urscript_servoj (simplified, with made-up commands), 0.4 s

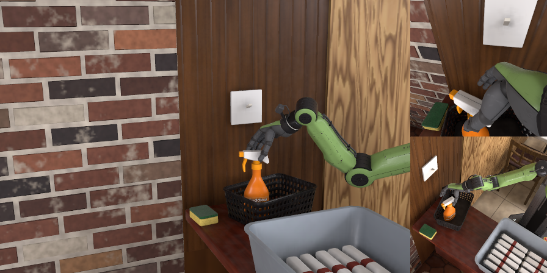R joints 50 43 92 -105 79, 584 -539 215, 54 -9 -84, -6 -100 6, 80, tips 15 -1 125, 21 94 126, 4 94 126, -12 95 121. Torso joints 682. Camera 1219 773 600, -32 -92 -22, -94 34 -2
servoj([0.8668, 0.7560, 1.5995, -1.8302, 1.3817])
rq_move(42)
set_thumb([0.015, -0.001, 0.125])
set_index([0.021, 0.094, 0.126])
set_middle([0.004, 0.094, 0.126])
set_ring([-0.012, 0.095, 0.121])
set_torso([0.682])

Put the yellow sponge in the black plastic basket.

servoj([0.9366, 0.7471, 1.5920, -1.7812, 1.0792])
rq_move(41)
set_ring([-0.012, 0.094, 0.121])
